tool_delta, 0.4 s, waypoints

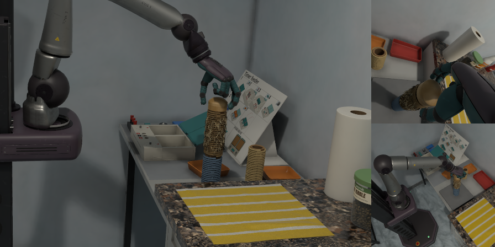R 129 462 1717, -1 100 0, 98 1 -21, 67, tips 15 6 124, 24 88 126, 6 87 125, -10 40 66, -21 40 59. Base. Camera 788, 2 30 95, 100 -8 0

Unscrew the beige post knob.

R500501499499500590499t500499500i500500500m500500500r500500500l500500500 B500500500
